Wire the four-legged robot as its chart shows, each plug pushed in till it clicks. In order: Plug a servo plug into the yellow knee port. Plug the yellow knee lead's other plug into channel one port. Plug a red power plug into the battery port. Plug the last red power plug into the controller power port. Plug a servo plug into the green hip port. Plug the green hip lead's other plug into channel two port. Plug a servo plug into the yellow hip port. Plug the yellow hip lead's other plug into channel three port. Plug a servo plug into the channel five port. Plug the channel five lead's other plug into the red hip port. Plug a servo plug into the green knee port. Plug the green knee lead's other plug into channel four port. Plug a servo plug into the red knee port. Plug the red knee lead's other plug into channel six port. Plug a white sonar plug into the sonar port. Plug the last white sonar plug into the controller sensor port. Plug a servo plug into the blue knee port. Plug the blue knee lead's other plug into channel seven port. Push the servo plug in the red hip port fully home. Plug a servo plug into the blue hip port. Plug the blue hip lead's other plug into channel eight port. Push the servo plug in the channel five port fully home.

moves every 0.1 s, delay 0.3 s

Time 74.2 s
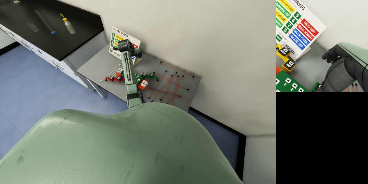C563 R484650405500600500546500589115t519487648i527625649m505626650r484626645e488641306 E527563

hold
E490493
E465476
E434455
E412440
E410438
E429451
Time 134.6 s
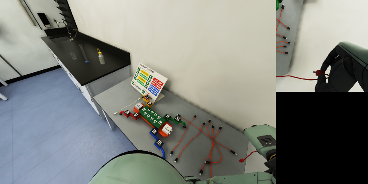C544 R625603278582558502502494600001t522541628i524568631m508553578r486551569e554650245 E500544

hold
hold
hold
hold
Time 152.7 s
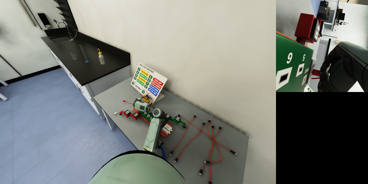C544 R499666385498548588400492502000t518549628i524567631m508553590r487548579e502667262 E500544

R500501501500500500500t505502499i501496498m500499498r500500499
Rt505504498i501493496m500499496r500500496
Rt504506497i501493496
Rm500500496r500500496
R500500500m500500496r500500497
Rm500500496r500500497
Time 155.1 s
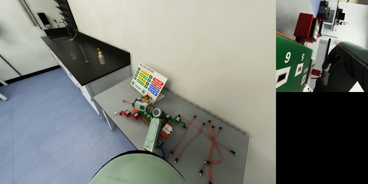C544 R499666385498548588400492502014t523532630i523578630m508553589r487548579e502667262 E500544

R500494488499500500500
R499484484496501502500
R497471489490505506500
R493467498484509509500
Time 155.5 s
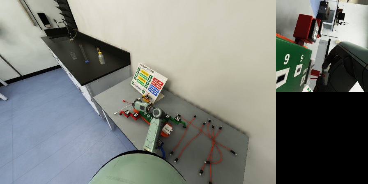C544 R499665383498548588400492502012t523534628i523578630m508553589r487548579e502667261 E500544

R487473508481511512500
R483481514480513513500
R481485517479515513500
R481487518479516514500
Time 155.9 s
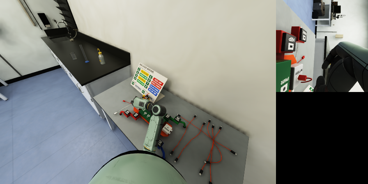C544 R496654380500563578402483514012t523534628i523578630m508553589r487548579e503666265 E500544

R481490518480517515500
R481494517480519515500
R480497517481520515500
R481500517482521514500
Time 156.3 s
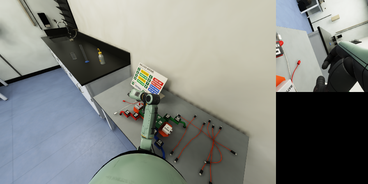C544 R488649387500584554414472543012t523534628i523578630m508553589r487548579e503662279 E500544

R483507516483522514500
R484513514485523514500
R486518512486523514500
R488522510487524514500
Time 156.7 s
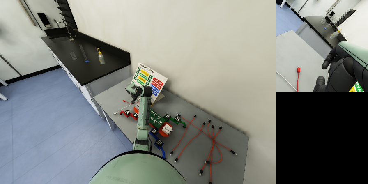C544 R480649393492596528439473575012t523534628i523578630m508553589r487548579e500657290 E500544

R490525509489525514500
R490527508490525514500
R490529508491526515500
R490531508493526515500
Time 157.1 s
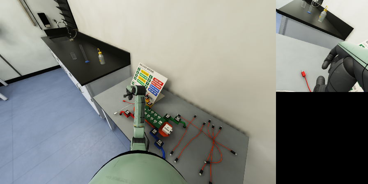C544 R473657398478597512476482595012t523534628i523578630m508553589r487548579e496655292 E500544

R489535508494527514500
R488537509495525513500
R488537509497517509500
R490532507499510505500
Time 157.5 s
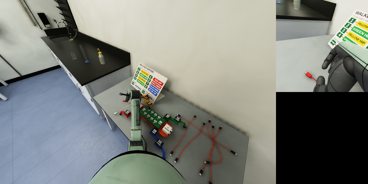C544 R468670402461591512518495598012t523534628i523578630m508553589r487548579e493658288 E500544

R494518504
R499506500501501501500
hold
hold
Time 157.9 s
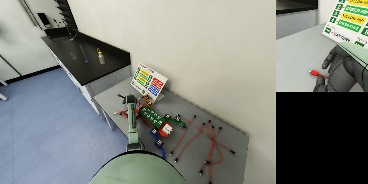C544 R463684406453587517540503592012t523534628i523578630m508553589r487548579e490659285 E500544

hold
R499501501
R496504506
R493507511500501499500
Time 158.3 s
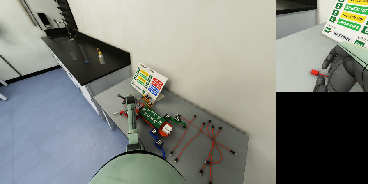C544 R463684406453586518540503592012t523534628i523578630m508553589r487548579e490660284 E500544

R491510514500502499500
R491512514
R494514509500501500500
R497513504
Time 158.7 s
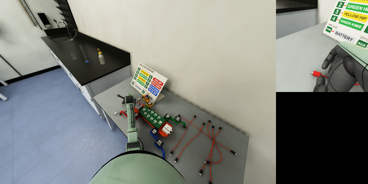C544 R460686409453587518541502591012t523534628i523578630m508553589r487548579e489659286 E500544

R499511501
R500508500
hold
hold
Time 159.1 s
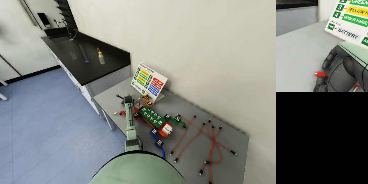C544 R458692413454587519542503591012t523534628i523578630m508553589r487548579e487657289 E500544

R500501500t500501500i500499500
Rt499505500i500496500
hold
Rt500504500i500496500
Ri500496500
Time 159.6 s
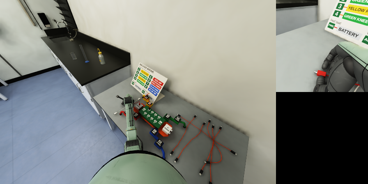C544 R458694413454587519542502591011t523535628i524577630m508553589r487548579e487657289 E500544

R500501500i500496500
Rt500501500i501496500
Rt500502500i501496500
Rt500503500i501496500
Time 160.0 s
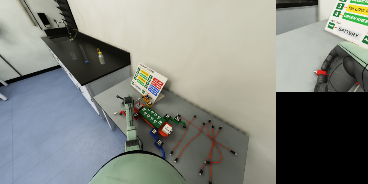C544 R458694413454587519542502591004t522540628i524573630m508553589r487548579e487657289 E500544

Rt500500499i500499500
Rt500504498i500496498m500500497r500500498
Rt501508496i501493496m500500496r500500496
R500501500t501509496i501492496
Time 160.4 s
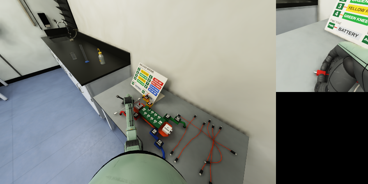C544 R458694413454587519542503591001t523540629i525569631m508553589r487548579e488657289 E500544

Rt501510497i502491496m500500496r500500496
Rm500500496r500500497
R500499500m500500496r500500497
R502492499t501508496m500500496r500501497
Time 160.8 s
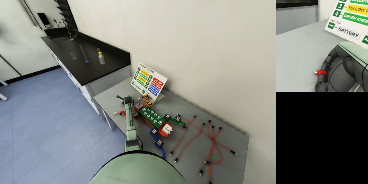C544 R458694413454587519542502591000t523541628i525569630m508553586r487548576e487657289 E500544

R505482499501500499500t500506497i500493496m500500496r500501497
R510468496503496495500t500503498i500495497r500501497
R514458493505491491500t500502499i500496498m500501497
R517454491507487485500t501503499r500501498
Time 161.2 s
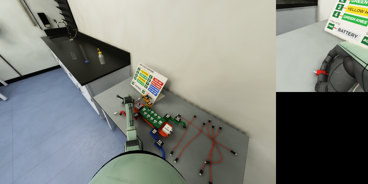C544 R459691412454587519542502591000t523542628i525569631m508553580r487549571e488657288 E500544

R519453489508484479500t501505498i501495497m500501498r500502498
R520457487509483477500t501506498
R520462485509483476500i501494497
R521469483509483475500t500507497i501493496
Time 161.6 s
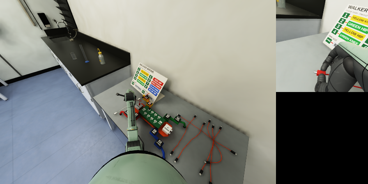C544 R466673409467592521527487595001t523541628i524569630m508554577r487550568e489658288 E500544

R523475481508484475500
R524482480508485474500t501508497i502492496
R524487478508486473500
R524491477508487473500
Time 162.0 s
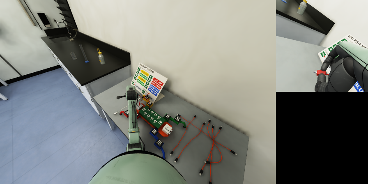C544 R476658403496595530494470595001t522541628i524569630m508554576r487552567e490659286 E500544

R525494476507487473500
R526497475506488473500
R526499475506490472500
R529502472506490472500
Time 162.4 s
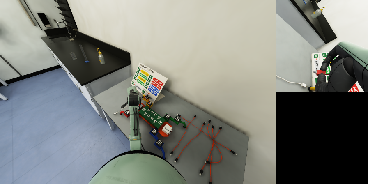C544 R488652393526586544462468587000t523542628i525569630m508554576r487552567e492663277 E500544

R531504470506491473500
R530510472504494478500
R526518477502496485500
R515524487501498492500t501506498i501493497
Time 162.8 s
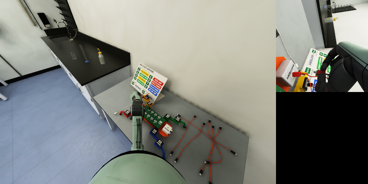C544 R502651381550565558437482575000t523542628i525569630m508554576r487552567e494667261 E500544

R505525496t500505498i500494497
R501517500t500504498
Rt500503499i500496498
Rm500500501r500500501
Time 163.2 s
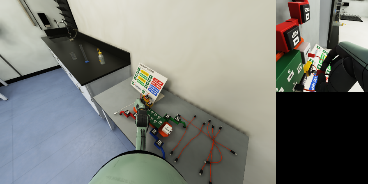C544 R511658374558552563430492571001t523542628i525569631m508554576r487552567e494669244 E500544

Rt501503499
hold
hold
hold
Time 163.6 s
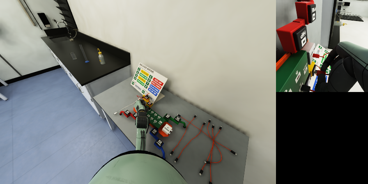C544 R511661374558552562431492572001t522541629i524569631m508554576r487552568e494669242 E500544

hold
hold
hold
hold
